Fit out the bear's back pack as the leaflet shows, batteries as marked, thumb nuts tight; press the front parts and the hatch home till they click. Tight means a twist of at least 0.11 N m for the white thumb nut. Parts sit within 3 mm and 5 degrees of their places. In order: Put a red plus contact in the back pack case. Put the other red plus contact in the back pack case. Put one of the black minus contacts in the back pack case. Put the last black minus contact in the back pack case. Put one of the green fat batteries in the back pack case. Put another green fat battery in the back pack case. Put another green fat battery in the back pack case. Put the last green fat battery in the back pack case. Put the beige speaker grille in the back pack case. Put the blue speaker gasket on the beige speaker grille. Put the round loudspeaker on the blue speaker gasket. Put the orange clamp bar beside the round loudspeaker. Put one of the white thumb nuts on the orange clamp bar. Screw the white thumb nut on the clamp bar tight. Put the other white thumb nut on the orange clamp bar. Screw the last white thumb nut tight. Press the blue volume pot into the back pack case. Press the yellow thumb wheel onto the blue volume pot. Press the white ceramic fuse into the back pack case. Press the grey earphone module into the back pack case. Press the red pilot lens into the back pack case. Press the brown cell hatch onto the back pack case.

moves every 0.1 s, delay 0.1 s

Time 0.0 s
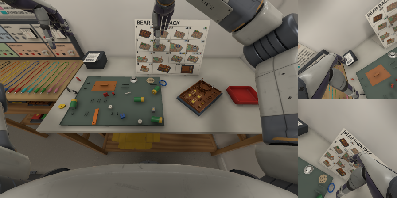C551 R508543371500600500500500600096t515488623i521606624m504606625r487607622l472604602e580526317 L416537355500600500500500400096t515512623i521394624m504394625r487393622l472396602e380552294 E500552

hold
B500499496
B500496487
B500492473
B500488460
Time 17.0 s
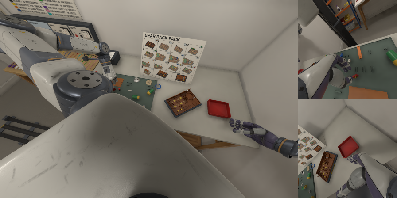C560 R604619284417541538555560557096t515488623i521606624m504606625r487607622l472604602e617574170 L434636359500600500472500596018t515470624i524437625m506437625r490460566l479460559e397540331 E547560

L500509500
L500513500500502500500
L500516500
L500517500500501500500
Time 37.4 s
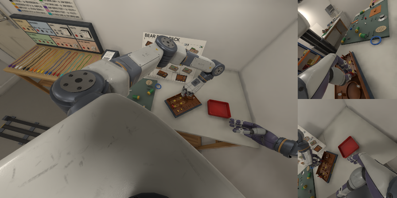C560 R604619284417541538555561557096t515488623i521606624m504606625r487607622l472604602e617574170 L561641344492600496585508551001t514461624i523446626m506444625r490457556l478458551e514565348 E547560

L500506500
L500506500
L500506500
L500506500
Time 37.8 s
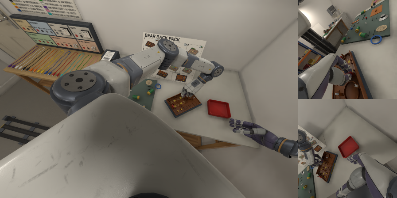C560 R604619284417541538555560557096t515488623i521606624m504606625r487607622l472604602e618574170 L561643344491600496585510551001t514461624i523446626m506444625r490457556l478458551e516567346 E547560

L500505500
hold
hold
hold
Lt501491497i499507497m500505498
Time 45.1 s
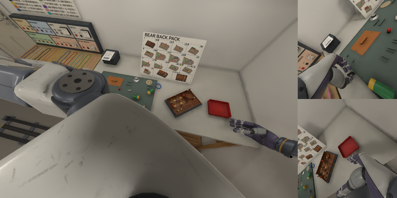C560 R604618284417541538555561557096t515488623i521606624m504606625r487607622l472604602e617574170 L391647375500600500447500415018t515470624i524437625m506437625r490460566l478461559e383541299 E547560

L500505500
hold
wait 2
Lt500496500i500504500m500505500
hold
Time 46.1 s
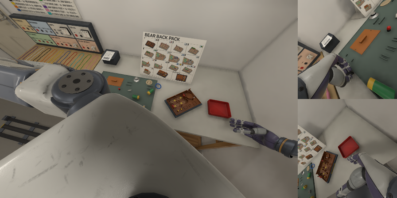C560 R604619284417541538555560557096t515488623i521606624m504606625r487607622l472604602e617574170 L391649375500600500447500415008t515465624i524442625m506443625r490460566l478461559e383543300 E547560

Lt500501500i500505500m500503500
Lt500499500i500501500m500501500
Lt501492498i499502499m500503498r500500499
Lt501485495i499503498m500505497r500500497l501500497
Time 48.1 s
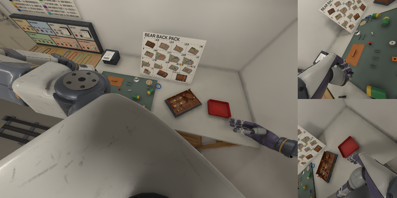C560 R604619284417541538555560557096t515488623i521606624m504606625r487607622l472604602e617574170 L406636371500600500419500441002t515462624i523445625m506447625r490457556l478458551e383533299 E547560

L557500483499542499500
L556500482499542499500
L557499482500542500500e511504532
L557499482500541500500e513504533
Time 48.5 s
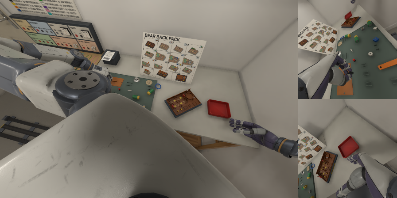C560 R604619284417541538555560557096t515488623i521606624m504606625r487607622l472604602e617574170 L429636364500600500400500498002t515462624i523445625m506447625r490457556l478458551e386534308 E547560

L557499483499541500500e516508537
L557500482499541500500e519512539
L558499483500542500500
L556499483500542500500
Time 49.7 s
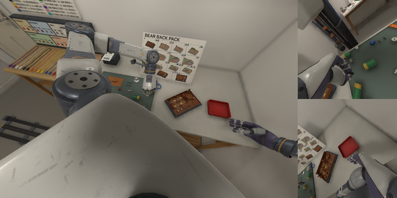C560 R604619284417541538555560557096t515488623i521606624m504606625r487607622l472604602e617574170 L499635342500600500519500598001t515462624i523445625m506447625r490457556l478458551e430557357 E547560

L556499481500541500500
L556499482500541500500
L552500483500537500500
L547502485500532500500
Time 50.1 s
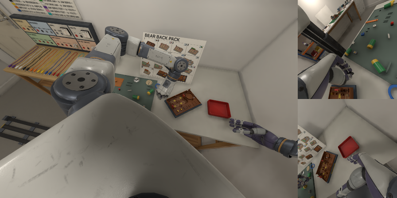C560 R604619284417541538555561557096t515488623i521606624m504606625r487607622l472604602e617574170 L522635335500600500570500571001t515462624i523445625m506447625r490457556l478458551e463563364 E547560

L534507489500523500500
L522510493500515500500
L510511497500508500500e518503495
L502509499500504500500e508500498
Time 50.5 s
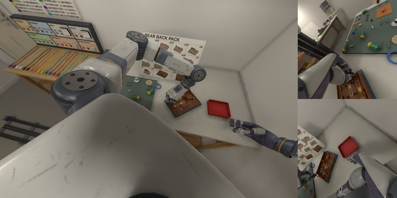C560 R604619284417541538555561557096t515488623i521606624m504606625r487607622l472604602e617574170 L535638331499600500588501547001t515462624i523445625m506447625r490457556l478458551e485566361 E547560

L499505500500502499500
hold
hold
hold
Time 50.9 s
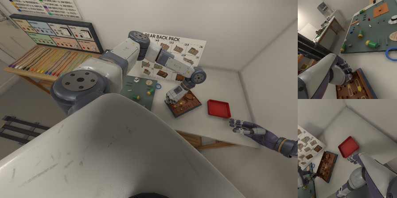C560 R604619284417541538555560557096t515488623i521606624m504606625r487607622l472604602e617574170 L535640331500600500590500545001t515462624i523445625m506447625r490457556l478458551e487566360 E547560

hold
L501501500501500500500
L501503500503501499500
L501504499504502498500
L500505499
L500505500
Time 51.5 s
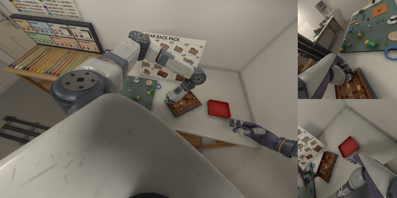C560 R604619284417541538555560557096t515488623i521606624m504606625r487607622l472604602e617574170 L535641331501600503590497543001t515462624i523445625m506447625r490457556l478458551e487566360 E547560

L500506500
L500507500
L500499500
L500498499
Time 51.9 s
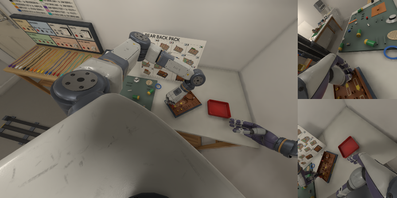C560 R604619284417541538556560557096t515488623i521606624m504606625r487607622l472604602e618574170 L536642331502600504590497543001t515462624i523445625m506447625r490457556l478458551e487567360 E547560

hold
L500500500
hold
hold
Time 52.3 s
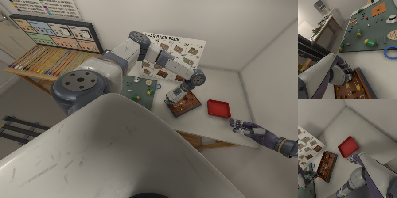C560 R604619284417541538555561557096t515488623i521606624m504606625r487607622l472604602e617574170 L535642331502600503590497543001t515462624i523445625m506447625r490457556l478458551e487567360 E547560

L500500500500499500500
L499501501
L499501500500500500500
L499501499500502500500
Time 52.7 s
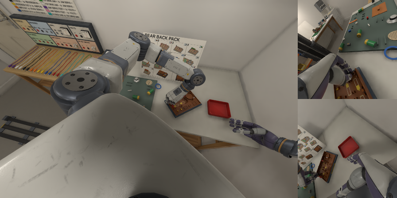C560 R604619284417541538555560557096t515488623i521606624m504606625r487607622l472604602e617574170 L535642331502600504590497544001t515462624i523445625m506447625r490457556l478458551e487567360 E547560

L500500499500501500500
L500500499500499500500
L501500499500499500500
L502500499500501500500
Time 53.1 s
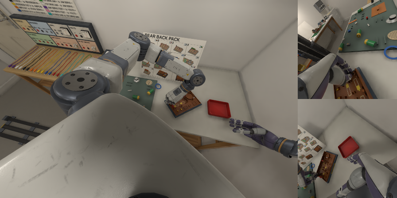C560 R604619284417541538555560557096t515488623i521606624m504606625r487607622l472604602e617574170 L535642331502600504590497543001t515462624i523445625m506446625r490457556l478458551e487567360 E547560

L502500500500500500500
hold
L501501501
L500501502499501500500
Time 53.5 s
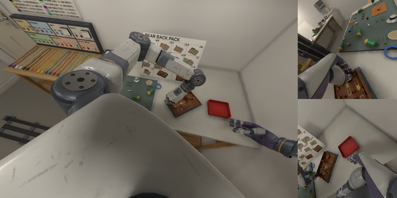C560 R604619284417541538555560557096t515488623i521606624m504606625r487607622l472604602e617574170 L536642331502600504590497543001t515462624i523445625m506446625r490457556l478458551e487567360 E547560

L499500501
L499500501500499500500
L500500500
L500500499
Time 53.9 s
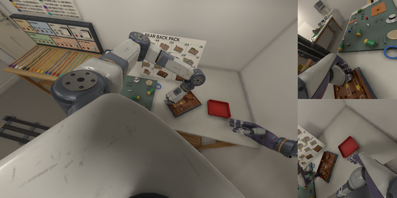C560 R604619284417541538555560557096t515488623i521606624m504606625r487607622l472604602e617574170 L535642331502600503590497543001t514462624i523445625m506446625r490457556l478458551e487567360 E547560

L500500499500501500500
hold
hold
L500501500
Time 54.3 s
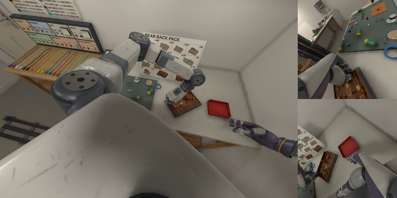C560 R604619284417541538555560557096t515488623i521606624m504606625r487607622l472604602e617574170 L535642331502600503590497543001t515462624i523445625m506446625r490457556l478458551e487567360 E547560

L500503500
L500505500
L500506500
L500505500
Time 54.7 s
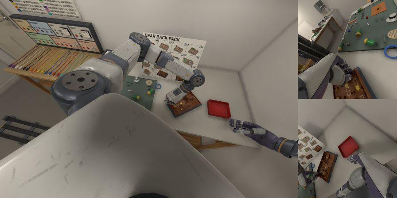C560 R604619284417541538555560557096t515488623i521606624m504606625r487607622l472604602e617574170 L535643331502600503590497543001t515462624i523445625m506446625r490457556l478458551e487568360 E547560

L500503500
hold
hold
Lt501490497i499504498m500505498
Lt500498500i500501500m500501500
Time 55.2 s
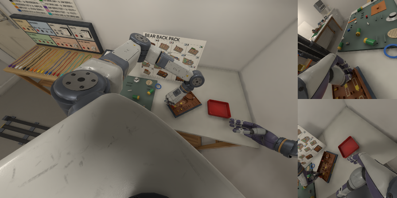C560 R604619284417541538555560557096t515488623i521606624m504606625r487607622l472604602e617574170 L535644331502600503590497543001t515462624i523446625m506447625r490457556l478458551e487568360 E547560

Lt500501500i500498500m500498500
Lt500503500i500496500m500496500
Lt500503499i500495500m500495500
Li500497500
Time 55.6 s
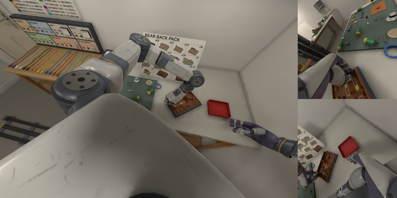C560 R604619284417541538555560557096t515488623i521606624m504606625r487607622l472604602e617574170 L535644331502600503590497543006t515464625i523443625m506444625r490457556l478458551e487568359 E547560

Lt500501500m500497500r500501501l500501501
Lr500501502
Li500499500r500502506l501502505
Lr500501504l501501504
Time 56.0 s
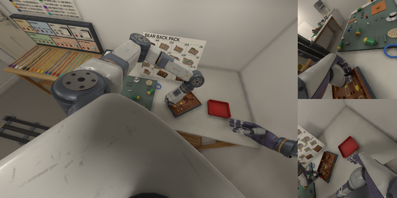C560 R604619284417541538555560557096t515488623i521606624m504606625r487607622l472604602e617574170 L535645331502600503590497543012t515467624i523441625m506440625r490458557l478459552e487568359 E547560

L500499500r500501507l501502503
L500496500l500501504
L500491500r500501503
L500486500r500500501
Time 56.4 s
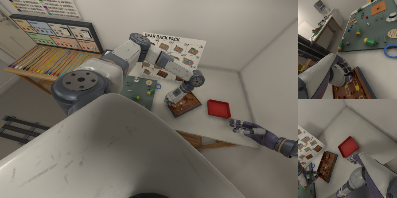C560 R604619284417541538555560557096t515488623i521606624m504606625r487607622l472604602e617574170 L535643331502600503590497543012t515467624i523440625m506440625r490460565l479462558e487568360 E547560

L501483500r500500501
L500483500
L500486500
L500492500
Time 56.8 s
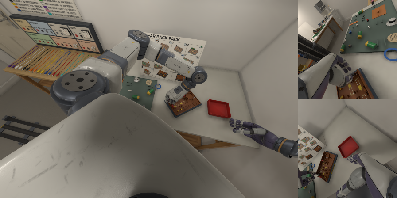C560 R604619284417541538555560557096t515488623i521606624m504606625r487607622l472604602e617574170 L535637331502600503590497543012t515467624i523440625m506440625r490460566l478461559e486565361 E547560

hold
hold
L493500502t500502500i500498500m500498500
L485500505t500503500i500497500m500497500
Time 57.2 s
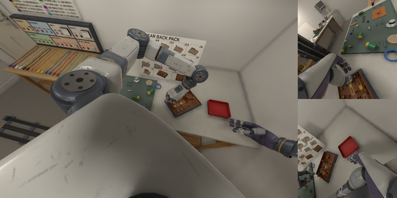C560 R604619284417541538555561557096t515488623i521606624m504606625r487607622l472604602e617574170 L535636331502600503590497543012t515467624i523440625m506440625r490460566l478461559e486564361 E547560

L474501508
L464501511
L454501515
L445501519
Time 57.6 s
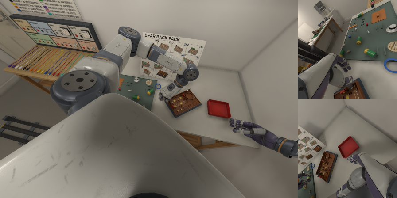C560 R604619284417541538555560557096t515488623i521606624m504606625r487607622l472604602e617574170 L523636335502600503590497543018t514470625i523437625m506437625r490460566l478461559e477563363 E547560

L441501520
L438501520499500501500
L438501520
L438501520
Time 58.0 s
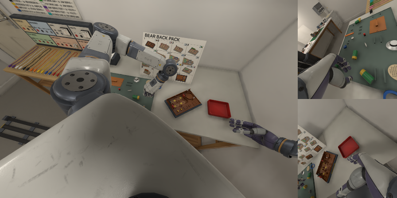C560 R604619284417541538555560557096t515488623i521606624m504606625r487607622l472604602e617574170 L499636343502600502590497543018t514470625i523437625m506437625r490460566l478461559e452560363 E547560

L439500520
L438500521
L437501521500500501500
L437501521
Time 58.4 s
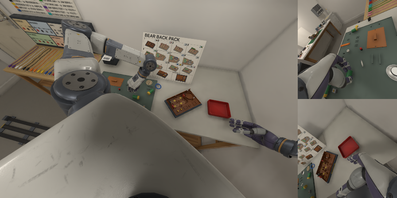C560 R604619284417541538555560557096t515488623i521606624m504606625r487607622l472604602e617574170 L473636351502600502590498543018t514470625i523437625m506437625r490460566l478461559e428554356 E547560

L438501521
L439501520500500501500
L439501520
L437501521e469489470
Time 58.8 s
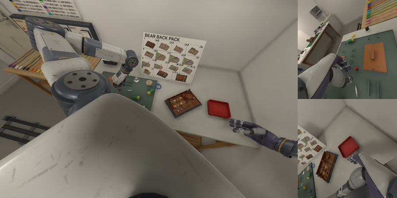C560 R604619284417541538555560557096t515488623i521606624m504606625r487607622l472604602e617574170 L448637360501600501590498543018t514470625i523437625m506437625r490460566l478461559e409548344 E547560

L438501521e473491472
L439500520e480491475
L438500520499500501500e483491478
L438501521
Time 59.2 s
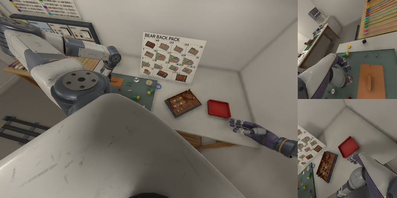C560 R604619284417541538556560557096t515488623i521606624m504606625r487607622l472604602e618574170 L422637368501600501590499543018t514470625i523437625m506437625r490460566l478461559e398543332 E547560

L439501521
L439501520
L444500519
L450500517e497501496
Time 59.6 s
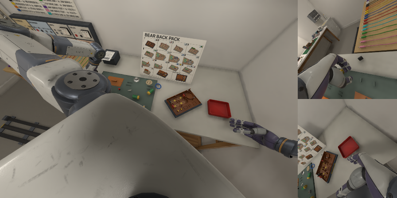C560 R604619284417541538555560557096t515488623i521606624m504606625r487607622l472604602e617574170 L397637376500600500590500543018t514470625i523437625m506437625r490460566l478461559e394540327 E547560

L462501513
L474501509
L484501506500501501500
L491500504
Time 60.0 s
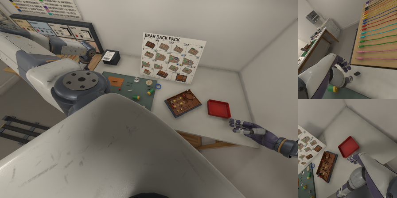C560 R604619284417541538555560557096t515488623i521606624m504606625r487607622l472604602e618575170 L382638381500600500590500543018t514470625i523437625m506437625r490460566l478461559e394541326 E547560

L496500502
hold
hold
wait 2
L500503501
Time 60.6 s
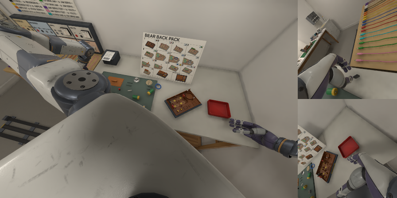C560 R604619284417541538555560557096t515488623i521606624m504606625r487607622l472604602e617575170 L380638382500600500591500542018t514470625i523437625m506437625r490460566l478461559e394541326 E547560

L500507501500501500500
L501511502
L501514502500502499500
L500517501
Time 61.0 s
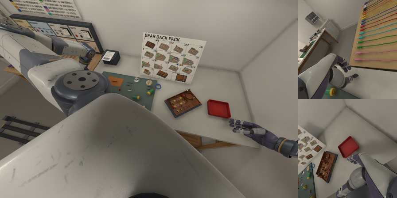C560 R604619284417541538555560557096t515488623i521606624m504606625r487607622l472604602e617575170 L381641382500600500591500541018t514470625i523437625m506437625r490460566l478461559e395542328 E547560

L500517501
L500514501
L500511500
L500507500
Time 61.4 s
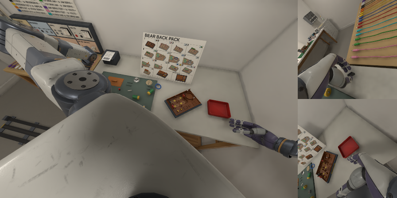C560 R604619284417541538555560557096t515488623i521606624m504606625r487607622l472604602e617575170 L381648383501600500592500540018t514470625i523437625m506437625r490460566l478461559e398543332 E547560

L500504500
L500502500
hold
hold
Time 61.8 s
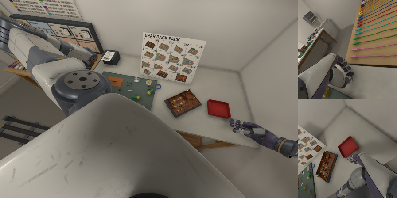C560 R604619284417541538555560557096t515488623i521606624m504606625r487607622l472604602e617575170 L381649383500600500592500540018t514470625i523437625m506437625r490460566l478461559e399544333 E547560

hold
Lt501494500i500505500m500505500
hold
Lt500494500i500505500m500505500
Lt500495500i500505500m500505500
Lt500495500i500505500m500505500
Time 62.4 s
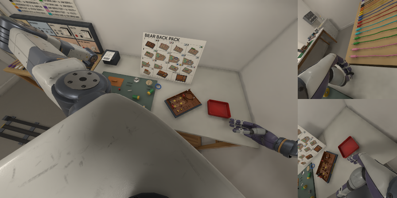C560 R604619284417541538555560557096t515488623i521606624m504606625r487607622l472604602e617575170 L381649383500600500592500540007t515464625i523442625m506442625r490460566l478461559e399544333 E547560

Lt500499500i500505500m500505500
Lt500495498i500502499m500502499
Lt501488496i499503498m500503497r500500498l501499499
Lt502482493i499505497m500505496r500500497l501499497
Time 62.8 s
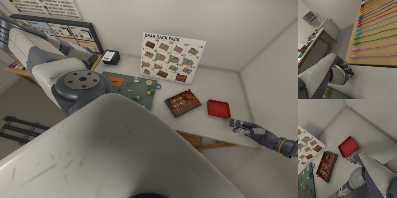C560 R604619284417541538555560557096t515488623i521606624m504606625r487607622l472604602e617575170 L380649383500600500592500540003t515464625i524445626m506445626r490460566l478461559e399544333 E547560

Li498507497m500507496
Li498508497r500500497l500500497
Lm499508496r500500497
Lr500500497l500500498
